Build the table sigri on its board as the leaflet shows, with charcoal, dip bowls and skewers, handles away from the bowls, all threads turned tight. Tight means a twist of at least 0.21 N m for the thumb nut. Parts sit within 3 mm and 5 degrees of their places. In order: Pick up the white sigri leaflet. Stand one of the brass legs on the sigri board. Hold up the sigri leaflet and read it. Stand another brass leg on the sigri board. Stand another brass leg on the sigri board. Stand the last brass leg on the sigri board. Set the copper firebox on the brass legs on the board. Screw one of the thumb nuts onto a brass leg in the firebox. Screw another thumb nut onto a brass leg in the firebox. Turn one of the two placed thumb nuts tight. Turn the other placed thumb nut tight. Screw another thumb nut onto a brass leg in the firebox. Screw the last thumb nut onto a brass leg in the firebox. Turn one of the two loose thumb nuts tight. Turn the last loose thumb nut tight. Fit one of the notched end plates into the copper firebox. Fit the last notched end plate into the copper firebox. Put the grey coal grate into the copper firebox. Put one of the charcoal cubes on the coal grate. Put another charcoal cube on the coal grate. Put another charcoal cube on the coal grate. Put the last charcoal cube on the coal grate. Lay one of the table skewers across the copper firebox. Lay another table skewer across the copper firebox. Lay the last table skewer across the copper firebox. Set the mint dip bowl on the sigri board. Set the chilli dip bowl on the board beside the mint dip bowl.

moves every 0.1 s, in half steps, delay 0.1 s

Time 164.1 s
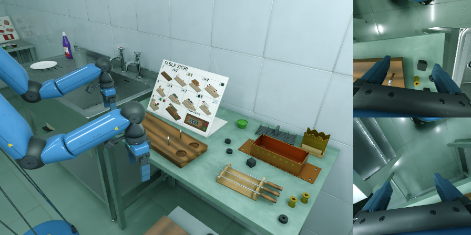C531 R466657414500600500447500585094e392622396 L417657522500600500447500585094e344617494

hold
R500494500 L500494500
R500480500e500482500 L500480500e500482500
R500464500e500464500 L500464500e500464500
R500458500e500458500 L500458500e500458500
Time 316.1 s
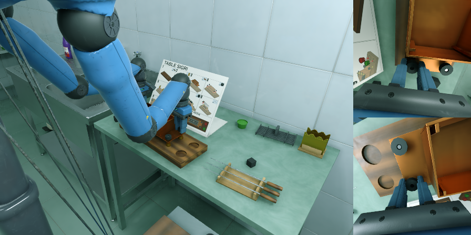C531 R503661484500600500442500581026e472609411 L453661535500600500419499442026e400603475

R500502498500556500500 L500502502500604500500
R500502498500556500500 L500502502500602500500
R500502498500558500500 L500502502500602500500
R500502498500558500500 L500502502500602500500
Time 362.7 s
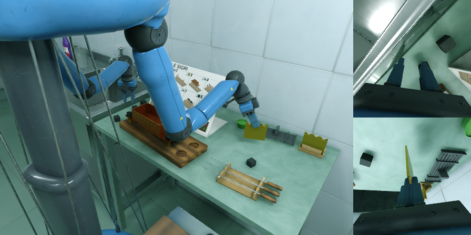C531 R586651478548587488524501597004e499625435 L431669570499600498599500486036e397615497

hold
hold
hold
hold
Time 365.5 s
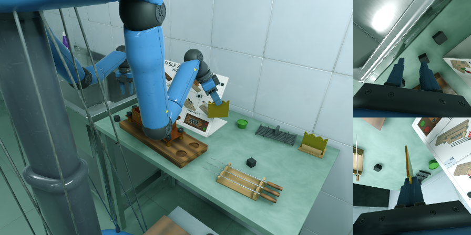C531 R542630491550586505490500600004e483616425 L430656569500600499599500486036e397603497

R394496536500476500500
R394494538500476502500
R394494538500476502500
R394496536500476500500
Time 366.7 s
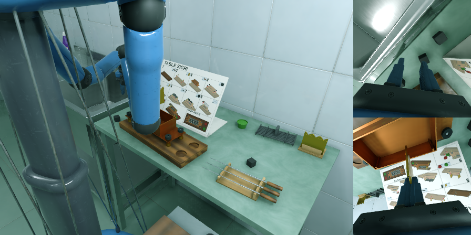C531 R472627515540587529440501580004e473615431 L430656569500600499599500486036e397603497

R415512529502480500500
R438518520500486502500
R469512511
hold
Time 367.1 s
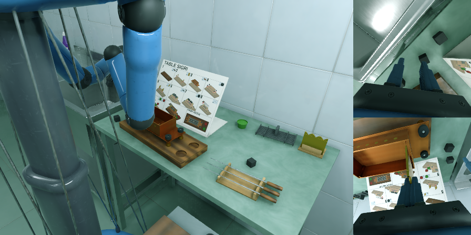C531 R455630521536587534430501572004e468614436 L429656569500600499599500486036e397603497

hold
R499506496500498500500
R497514495
R497524497
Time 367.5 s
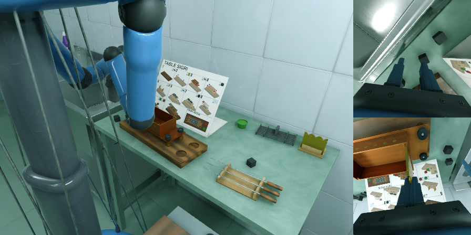C531 R455631520535587535430500571004e468614436 L430656569500600499599500486036e397603497

R499534498502500500500
R500542498
R500546498
R500540500
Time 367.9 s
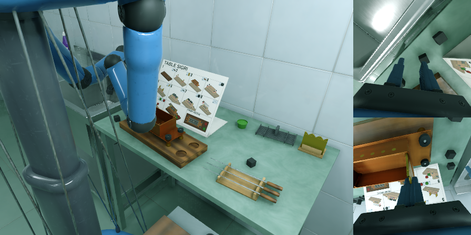C531 R455640520535587535430500571004e469615433 L429656569500600499599500486036e397603497

R500530500
R500516498
hold
hold
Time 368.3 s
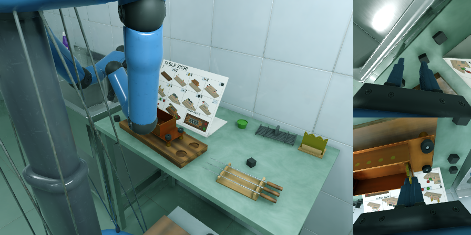C531 R455645520535587535430499571004e470615431 L430656569500600499599500486036e397603497

R500502500500500500512
hold
hold
hold
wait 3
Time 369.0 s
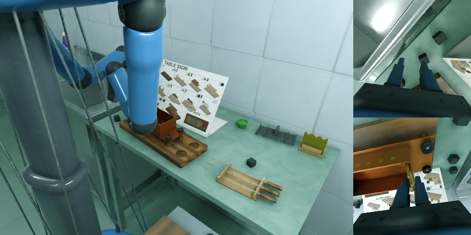C531 R455646520535587535430499571016e470615431 L430656569500600499599500486036e397603497

hold
hold
R500466500 L496474516500488500500
R507436498 L492448533498474500500
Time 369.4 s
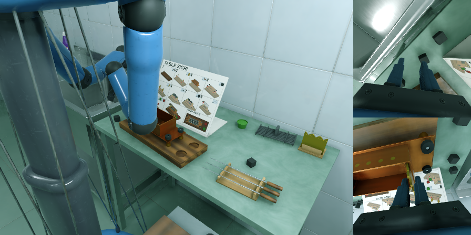C531 R455646520535587535430499571016e470615431 L430656569500600499599500486036e397603497

R540440489500508500500 L489432545496466499500
R577456480498518500500 L488424551496462501500
R597468474498522500500 L487420552498460501500
R606476472500522498500 L487418552498458500500
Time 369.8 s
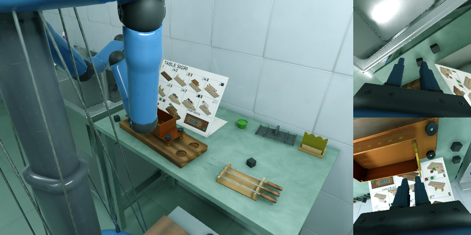C531 R463633518537587533434499575016e471615432 L427642578500600497599500510036e398596506

R606480470500524498500 L490420551498458500500
R606482470500524500503 L487420552498460500500
R604480472500524500500 L485420552496460499500
R604480472499524498500 L487420552497460497500
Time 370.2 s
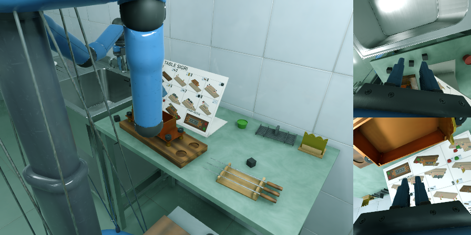C531 R487629512542587526448499586016e476616428 L425624590502600496591500541036e399584519

R603482474499524498500 L489430547499466498500
R606482472500524498500 L493442537500472500500
R606480470500522498500 L497466522500484500500
R606480470500522498500
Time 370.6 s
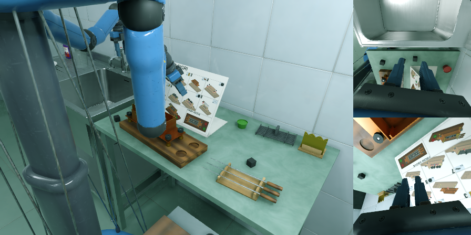C531 R510624506546587518464499593016e479616428 L422608600504600495577500564036e399570529

R604480472500524498500 L500500498500500500500
R604480472498524500500
R604480472498524500500
R605480474500524498500
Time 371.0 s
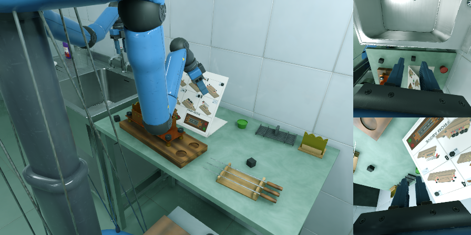C531 R533620499548587510481500598019e484615432 L422607601505600495575500566036e398568530

R605480474500522498500
R604480472500522498503
R604480470500524498500
R604480470498524500500
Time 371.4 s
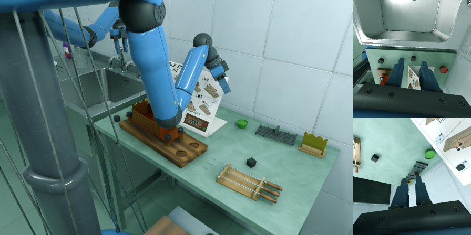C531 R556616493549587501498499600019e493613439 L422607601505600495575500566036e398568530

R604480472498524500500
R603480474500522498500
R604478472500522498500
R604478472500524498500
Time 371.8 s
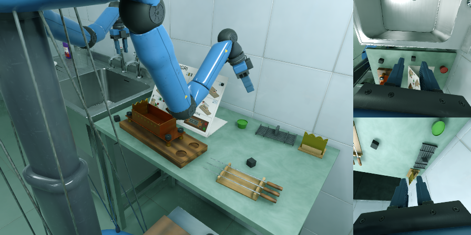C531 R579612487549587492516500599022e506608445 L422607601505600495575500566036e398568530

R604480472500524498500
R604480472500522500500
R604480472500522500500
R604478472500522498500
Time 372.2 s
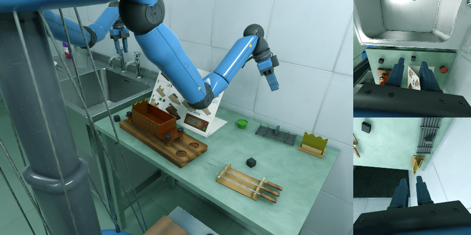C531 R602607480546587484533500594022e521599449 L422607601505600495575500566036e398568530

R602478471500524498500
R601480473500524498503
R601480473500522498500
R599480473500522498500
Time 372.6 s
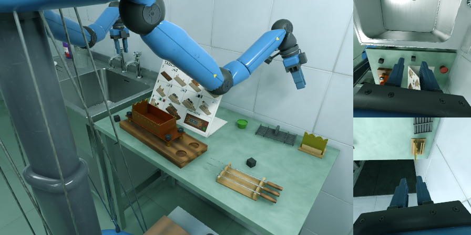C531 R624603474543587475550500587022e537585451 L422607601505600495575500566036e399568530

R593480475500520498500
R581482481500516500503
R550488488500510500500
R517494496500504498500
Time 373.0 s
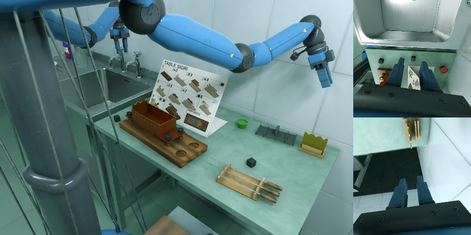C531 R645599469538587469563501578025e552564453 L422607601505600495575500566036e399568530

hold
hold
hold
hold
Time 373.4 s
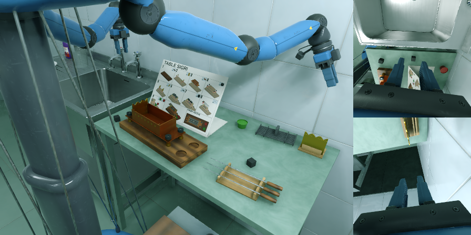C531 R647598468538587468564500577025e554561453 L422607601505600495575500566036e399568530

hold
R500502498 L500500500
R500508498e500508498 L498508500e500508500
R500516500e500520500 L498518500e500520500
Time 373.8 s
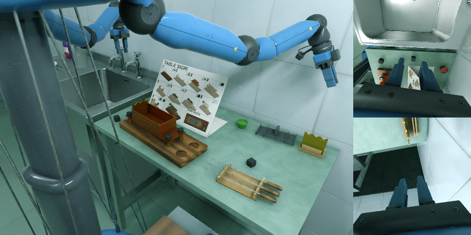C531 R647599468538587468564500577025e554561453 L422607601505600495575500566036e398568530

R500528500e500530500 L498528500e500532500
R500536500e500538500 L500536500e500538500
R500546500e500544500 L500546500e500542498
R500552500e498544500 L500552500e500544498
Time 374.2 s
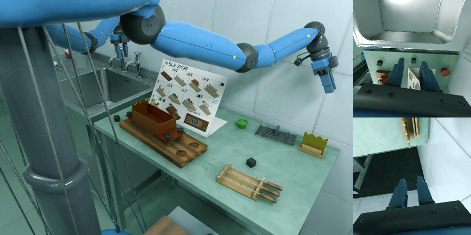C531 R647606468538587468564500577025e554567453 L422615601505600495575500566036e398575530

R500548500e498542500 L500548500e500542498
R498542500e500542500 L500542498e500542500
R498538500e500542500 L500538498e500542500
R500538500e500542500 L500538500e500542500
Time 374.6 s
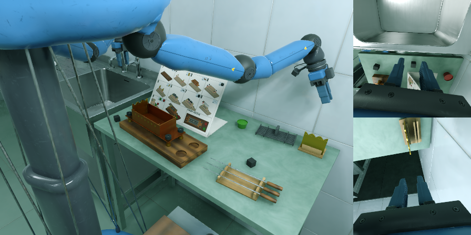C531 R647617468538587468564500577025e553577452 L422626601505600495575500566036e398584529

R500540500e500542500 L500540500e500542500
R500542500e500542500 L498542500e500542500
R500542500e500542500 L498540500e500542500
R500540498e500542500 L500540500e500542500
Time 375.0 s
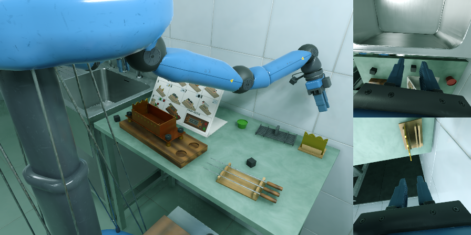C531 R647627468538587468564500577025e553587453 L422635601505600495575500566036e398594529

R499542498e500544498 L500542500e500542500
R498540500e500542500 L500540498e500542500
R500540500e500540500 L500540498e500542500
R500538500e500540500 L500540500e500542500
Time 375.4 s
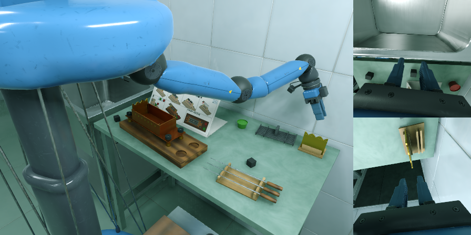C531 R647636468538587468564500577025e553596452 L422644601505600495575500566036e398604529

R500538500e500542500 L498540500e500542500
R500540500e500542500 L498540500e500542500
R500538500e500542500 L500538500e500540500
R500530498e502538500 L500528500e500538502
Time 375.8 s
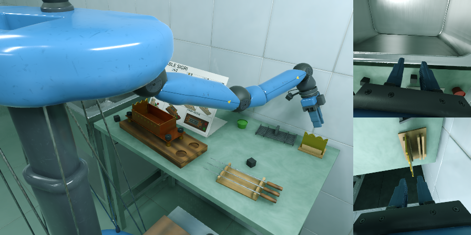C531 R647645468538587468564500577025e554606453 L422654601505600495575500566036e398613529

R500518498e500526500 L500518500e500526502
hold
hold
R498500500 L499500498
